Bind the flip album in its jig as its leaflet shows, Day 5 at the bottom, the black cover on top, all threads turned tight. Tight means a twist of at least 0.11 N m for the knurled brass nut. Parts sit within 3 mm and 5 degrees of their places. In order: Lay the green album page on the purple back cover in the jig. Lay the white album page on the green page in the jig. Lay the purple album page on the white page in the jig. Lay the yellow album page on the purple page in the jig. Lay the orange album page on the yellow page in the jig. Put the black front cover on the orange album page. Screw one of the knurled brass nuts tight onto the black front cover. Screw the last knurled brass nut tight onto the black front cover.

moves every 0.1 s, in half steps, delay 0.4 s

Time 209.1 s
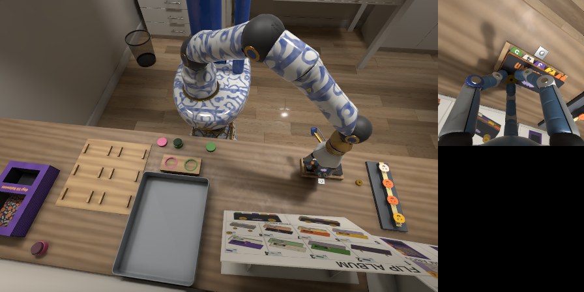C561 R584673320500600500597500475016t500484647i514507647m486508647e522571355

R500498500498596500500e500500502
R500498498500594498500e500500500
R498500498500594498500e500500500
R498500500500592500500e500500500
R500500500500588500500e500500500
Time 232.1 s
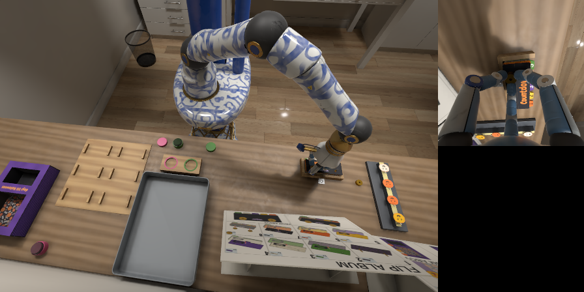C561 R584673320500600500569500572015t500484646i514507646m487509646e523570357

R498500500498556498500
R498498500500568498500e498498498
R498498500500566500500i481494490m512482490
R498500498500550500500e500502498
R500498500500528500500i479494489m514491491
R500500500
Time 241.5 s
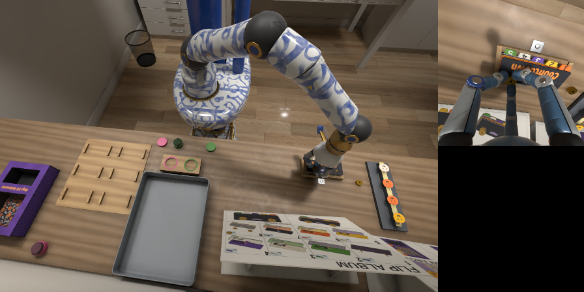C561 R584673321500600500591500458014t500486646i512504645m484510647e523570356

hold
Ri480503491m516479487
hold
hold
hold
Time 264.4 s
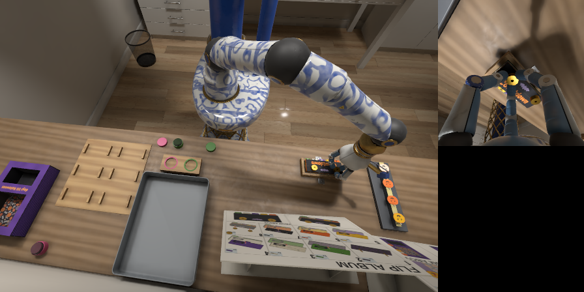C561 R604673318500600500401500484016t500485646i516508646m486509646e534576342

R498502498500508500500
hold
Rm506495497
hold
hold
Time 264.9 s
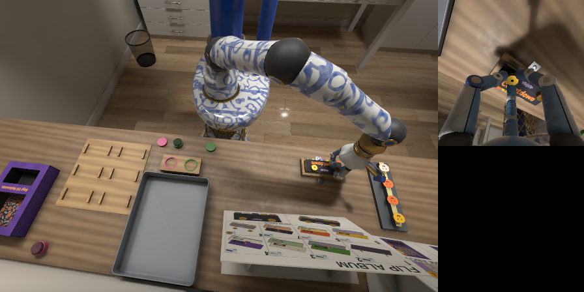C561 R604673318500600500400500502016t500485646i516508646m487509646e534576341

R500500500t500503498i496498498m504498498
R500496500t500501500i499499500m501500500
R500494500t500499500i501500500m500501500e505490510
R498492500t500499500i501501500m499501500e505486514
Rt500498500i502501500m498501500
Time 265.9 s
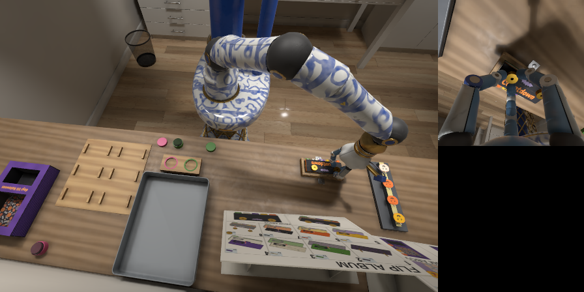C561 R604672318500600500400500503022t500482646i518510646m484510647e535574343

R500500500500498500500
R500500500500494500500
R500500500500490500500
R500500500500484500500
R500498500500478500500
R500498500500472500500e502498502
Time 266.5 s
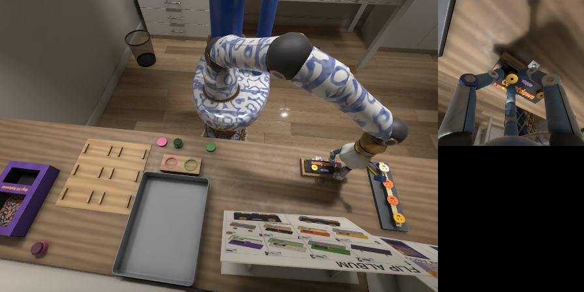C561 R604672318500600500400500502030t500477646i520511646m480512647e535574343

R500500500500466500500
R500500500500460500500
R498500500500454500500e500498502
R500500500500450500500
R500500500500446500500e502498502
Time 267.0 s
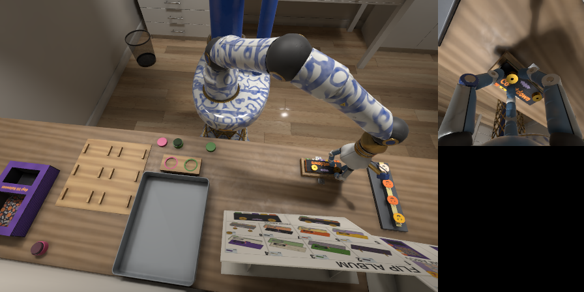C561 R604672318500600500402500483030t500477646i520511646m480512647e535574343

R500500498500440500500
R500498500500436500500e500500500
R500500500500432500500e502500502
R500500500500426500500e502498502
R498498500500422500500e500500500
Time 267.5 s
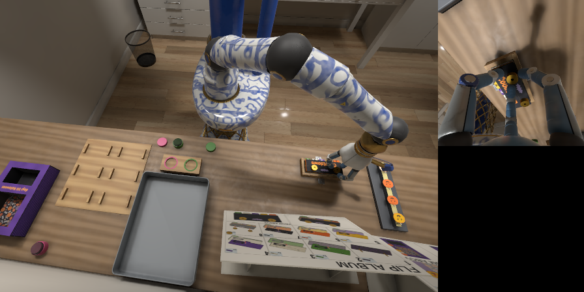C561 R604672318500600500419500442030t500477646i520511646m480512647e535574343

R498498500500418502500e500500500
R500500500502416502500e502502500
R502500500502414500500
R500500500500410500500e500500500
R498500500500408500500e502498504
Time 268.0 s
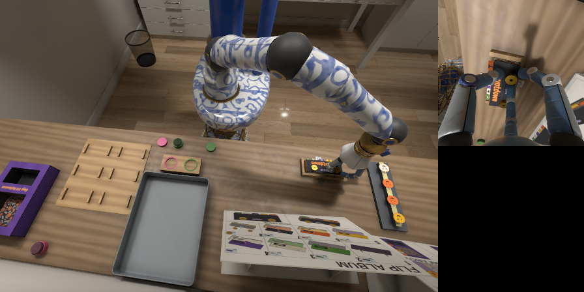C561 R604672318500600500472500404030t500477646i520511646m480512647e535574343

R500500502500406500500e502498504
R500498500500404502500e500500500
R500498500500402502500e500500500
R500500500500402500500e500500500
R500500500502402500500e500500500
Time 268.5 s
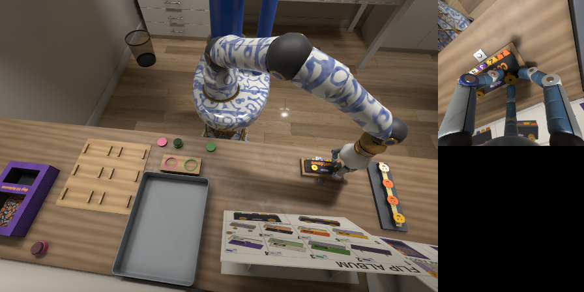C561 R604672318500600500550500413030t500477646i520511646m480512647e535574343

R498498500500402502500e500500500
R500500500500400502500e502502500
R500500500500402500500e500500500
R500500500500404500500e500500500
R498500500500404500500e500500500
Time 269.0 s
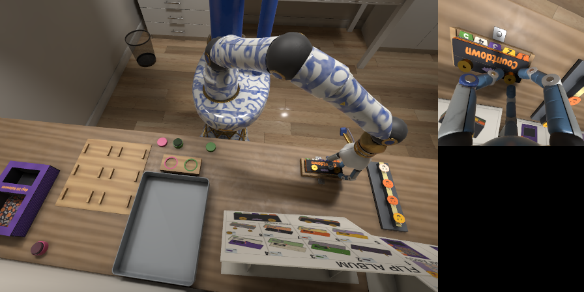C561 R604672318500600500599500484030t500477646i520511646m480512647e535574343

R500500500500406502500e502502500
R500498500500408502500e502500500
R500498502500410500500e500500500
R500500500502414500500e500500500
R500500500500418500500e500500500
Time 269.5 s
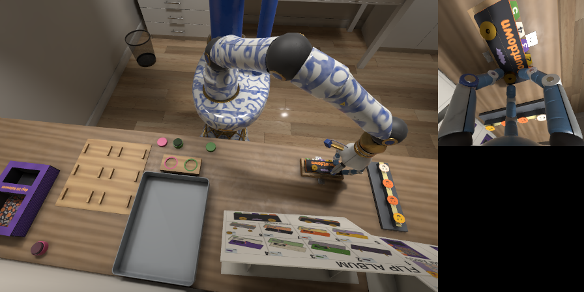C561 R604672318500600500575500566030t500477646i520511646m480512647e535574343

R500500500500420500500e500498500
R498500500500424500500e500498502
R498498500500428500500
R500498500500432500500e500500500
R500500500500436500500
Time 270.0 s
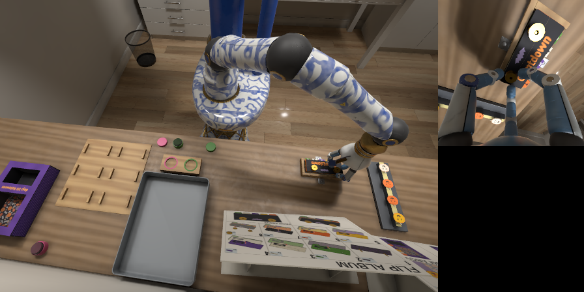C561 R604672318500600500506500600030t500477646i520511646m480512647e535574343

R500500500500442500500e502500502
R498500500500448500500
R500498500500452500500e502498502
R500500500500456500500
R500500500500462500500e502500500
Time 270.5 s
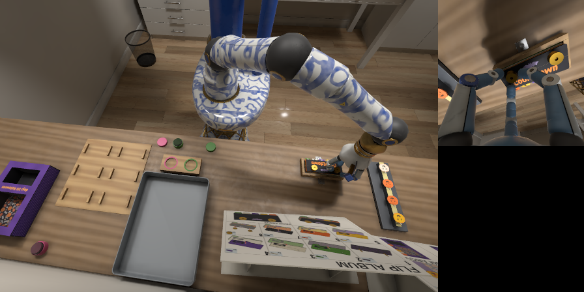C561 R604672318500600500446500584030t500477646i520511646m480512647e535574343

R500500500500468500500
R500498500500474500500
R500500500500480500500e502498502
R500500500500486500500
hold
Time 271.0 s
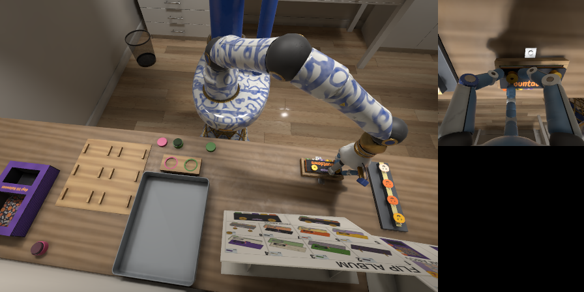C561 R604672318500600500418500557030t500477646i520511646m480512647e535574343

R498498500500498500500
hold
hold
R500500500
hold
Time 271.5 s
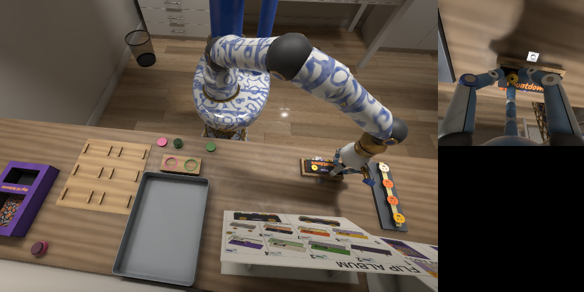C561 R604672318500600500411500545030t500477646i520511646m480512647e535574343

R498504500
R498508500
R498512500
R500510500
R500506500
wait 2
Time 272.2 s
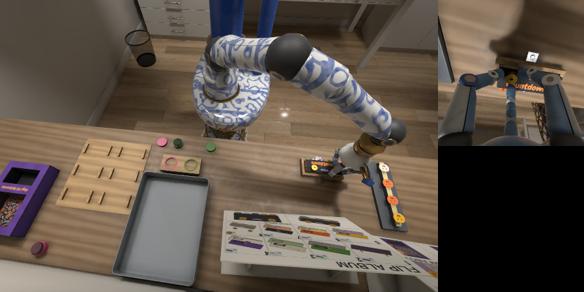C561 R604673318500600500411500545030t500477646i520511646m480512647e535575342

R500498500t500504500i496498500m503498500
R500492500
R500492500t500504500i496498500m504498500
Rt500504500i496498500m504498500
Rt500504500i496498500m503498500
Rt500504500i499500500m504497500
Rt500499500m504497500
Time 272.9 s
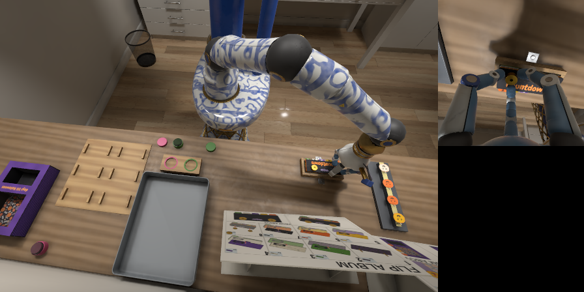C561 R604673318500600500411500545023t500481646i517510646m483510646e535574343

Rt500503498i495497497m503498498
R498502500t500505498i492495497m505497497
Rt500505498i493495497
R500500500
hold
hold
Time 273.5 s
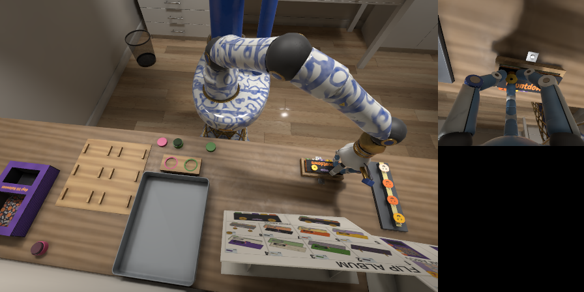C561 R604672318500600500411500545018t500483646i515509647m486508647e534574343

hold
R500500500500504500500
R500500500500510500500
R500500500500516500500
R500500500500522500500
R500500500500528500500e500502498
R500500500500534500500
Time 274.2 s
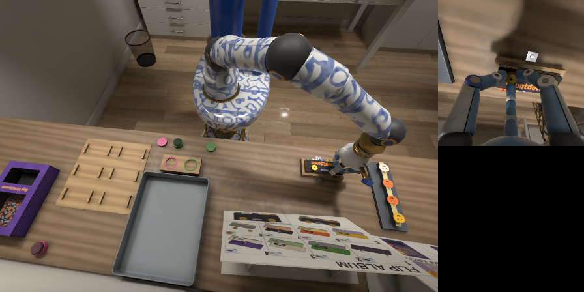C561 R604673318500600500412500548017t500483646i515508647m486508646e535574343

R500500500500540500500e500504498
R500500500500546500500
R500500500500550500500e500502500
R500500500500556500500
R498500500500560500500t500505498m505496497e500500498
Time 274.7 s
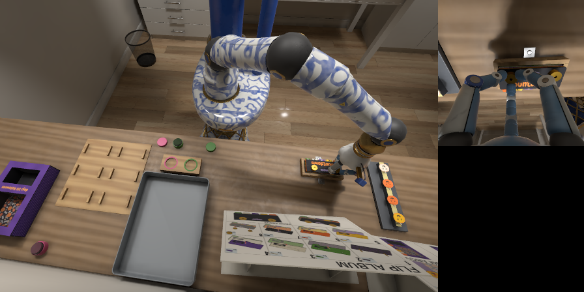C561 R604673318500600500426500567017t500483646i515508647m487508646e535574343

R498500500500564500500t500506498i492496497m506495497e498500498
R498500500500568500500t500507497i492496496m506495496e500502498
R500500500500574500500e500500500
R500500500500578500500e500500500
R500500500500582500500e500500502
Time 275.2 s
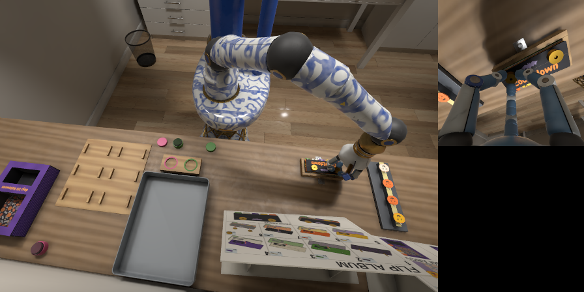C561 R604673318500600500473500596017t500484646i515508647m487508646e535574343

R500500500498584500500e500500502
R500500500498588500500e500500500
R500500502500590500500e500500500
R500500500500592498500e500500500
R500500500500594498500e500498502
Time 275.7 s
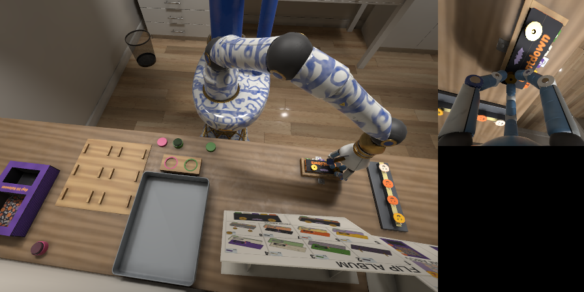C561 R604673318500600500535500594016t500484646i514508646m486508646e535574343

R500500500500596500500e500500500
R500500500500598500500e502500500
R500500500500598500500e500500500
R500500502500598498500e500498502
R500500502500600498500e500498502
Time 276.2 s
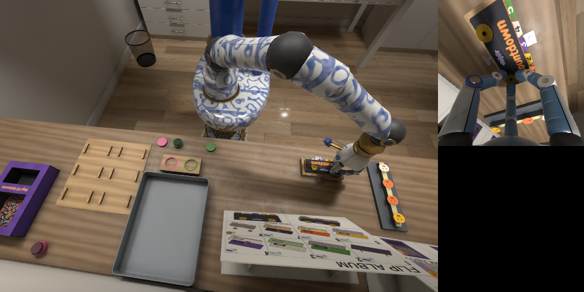C561 R604673318500600500596500529016t500484646i514508646m486508646e535574343

R500500500500600500500e500500500
R500500500500598500500e500502498
R500500500498598500500i494495497e500500500
R500500502498596500500e500498502
R502500500500594498500e500498502
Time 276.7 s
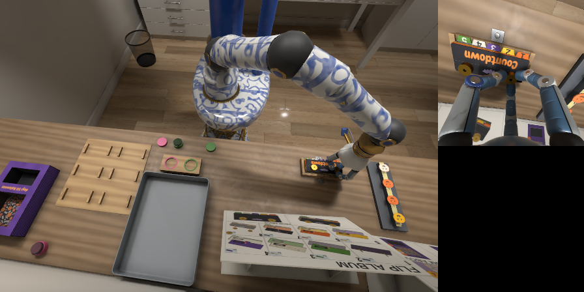C561 R604673318500600500582500443016t500484646i514509646m486508646e535574344

R502500500500592498500e500500502
R500500500500590500500e500500502
R500500500500588500500e500500500
R500500500498586500500e500498500
R500500500498582500500e500498502
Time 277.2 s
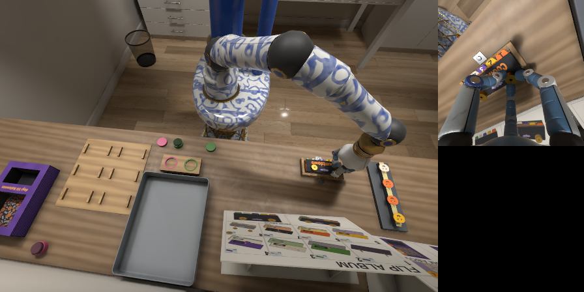C561 R604673318500600500510500401016t500484646i514508646m486508646e536574344

R500500500500576500500e500500502
R500500500500574498500e500500500
R500500500500570500500e500500500
R500498500500564500500e502500500
R502500500498560500500e502500500
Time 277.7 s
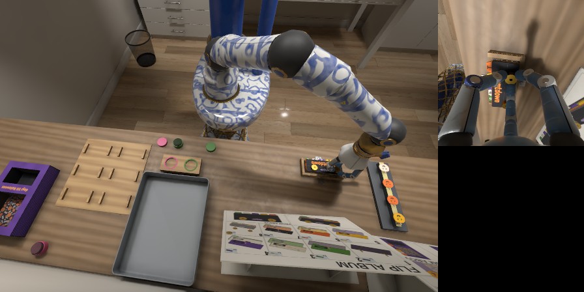C561 R604673318500600500445500417016t500484646i514508646m486508646e536573344

R500500500498556500500
R500500500500550500500e500500502
R500500500500544500500
R500500498500538500500t500506497i495495497m506496497e498502498
R500500500500534500500t500505498i496496498m504497498
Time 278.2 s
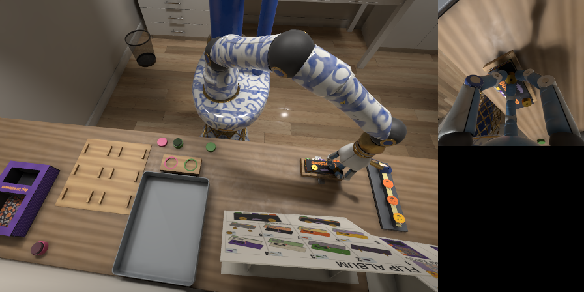C561 R604673318500600500406500467016t500484646i514508646m486508646e536573344

R500500500500528500500
R500500500500522500500e498500500
R500500500500516500500
R500500500500510500500
hold
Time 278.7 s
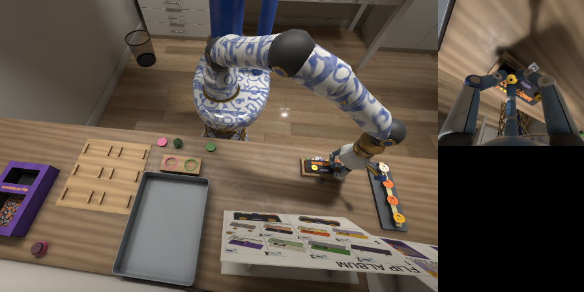C561 R604673318500600500400500500017t500484646i515508647m486508646e536573345

hold
Rt500503499i496497499m503497499
Rt500501500i499499500m501499500
R500498498t500499500i501500500m499500500
Rt500499500i501501500m499501500
Rt500498499i502501499m498501499
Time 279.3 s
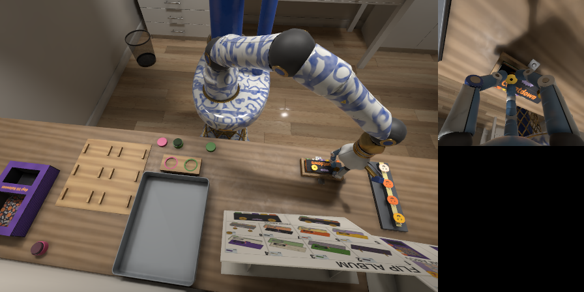C561 R604673318500600500400500508017t500484646i515508647m486509646e536573345

Rt500497500i503501500
Rt500496500i504502500m497502500
hold
Rt500498500
Rt500498500m498500500
Rm498500500
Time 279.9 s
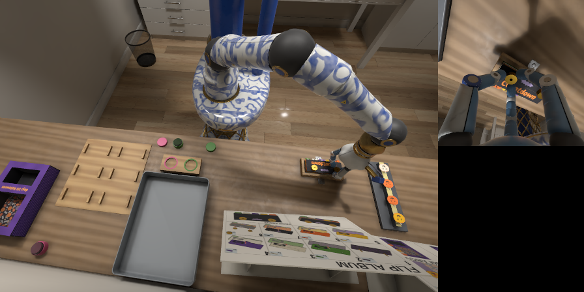C561 R604673318500600500400500508024t500480646i518510647m483510646e536573345

Re505494508
hold
R500498502
hold
hold
hold
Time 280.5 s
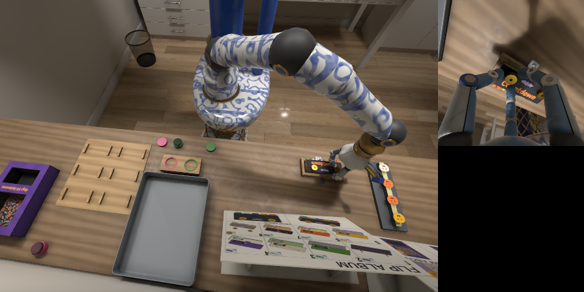C561 R604673318500600500400500508030t500477646i520511647m480511646e537572346

hold
R498500500500496500500
R498500500500492500500
R500498500500486500500
R500498500500480500500e502498504
R500500500500474500500
R500500500500468500500
R500500500500462500500e502498502
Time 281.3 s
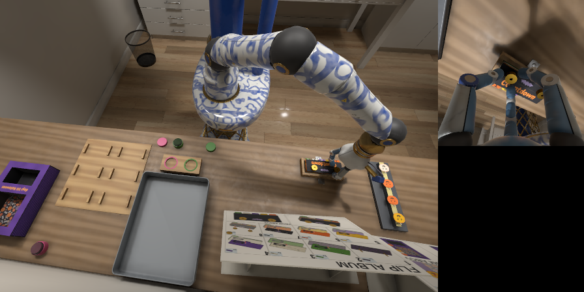C561 R604673318500600500400500504030t500477646i520511647m480511646e537572345

R500500500500458500500
R500498500500452500500e500498502
R500498498500446500500
R500498500500442500500e500500502
R500500500500438500500
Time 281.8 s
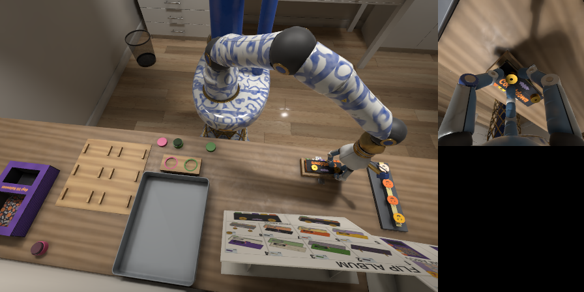C561 R604673318500600500403500476030t500477646i520511647m480511646e537572346

R500500500500434500500e502498502
R498500500500428500500
R500500502500424500500e502498502
R500500500502420502500
R500498500500418502500e502500502
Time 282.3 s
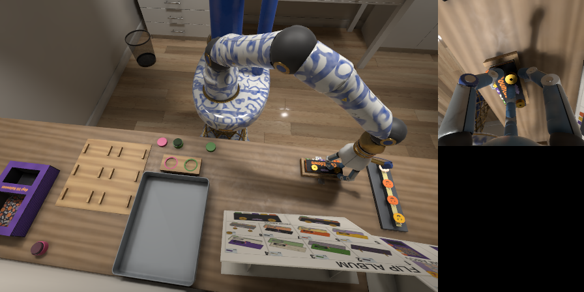C561 R604672318500600500423500436030t500477646i520511647m480511646e537572346

R498500498500414500500e502498502
R500500500500410500500e500498502
R500500500502408500500e500500500
R500498500502408500500
R500498500500406500500e500500500
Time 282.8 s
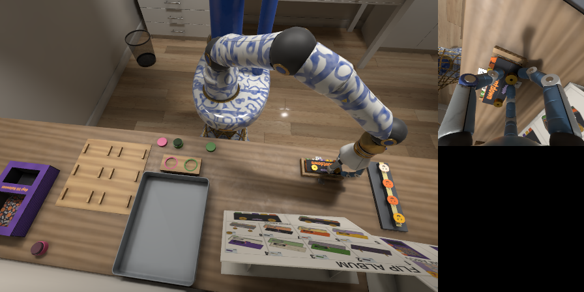C561 R604672318500600500490500400030t500477646i520511647m480511646e537572346

R500500500500402502500e502500504
R500500500500402502500e502500502
R500500500500402500500e500500500
R498500500500402500500e500500500
R500498502500400500500e500500500
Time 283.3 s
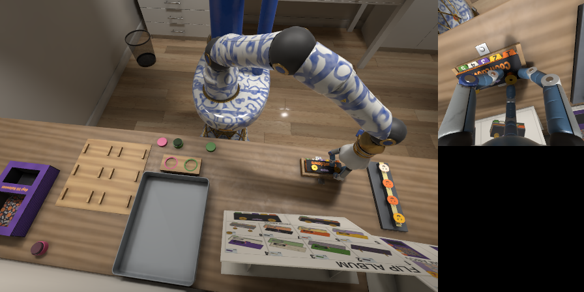C561 R604672318500600500568500427030t500477646i520511647m480511646e537572346

R500498500500402502500e502500500
R500500500500402502500e502500500
R500500500500404500500e502500500
R500500500502406500500e500500500
R500498500500408500500e500500500
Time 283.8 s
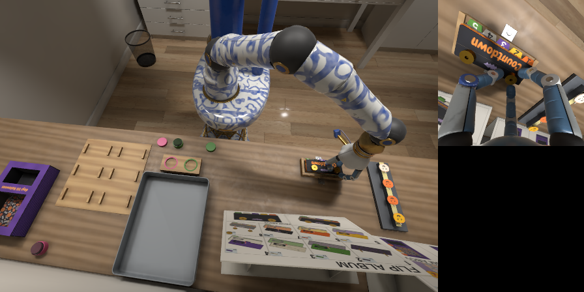C561 R604672318500600500600500507030t500477646i520511647m480511646e537572346

R500500500500410500500e500500500
R498500500500412500500e500500500
R500498500500414502500e500500500
R500498500500418502500e500500500
R500500500500422500500e500500500
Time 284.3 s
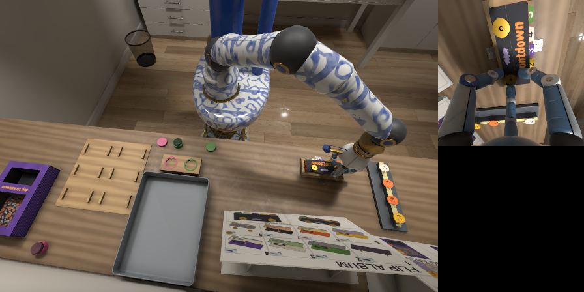C561 R604672318500600500560500580030t500477646i520511647m480511646e537572346

R498500500500426500500e500500502
R498500500500430500500
R500500500500436500500e500500500
R500500500500440500500
R500498502500444500500e502498502
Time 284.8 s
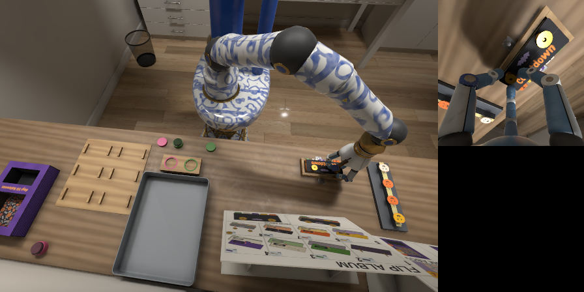C561 R604672318500600500496500600030t500477646i520511647m480511646e537572346

R498498500500450500500
R500498500500456500500e502498502
R500500500500460500500
R500500500500466500500e502500502
R498500500500472500500
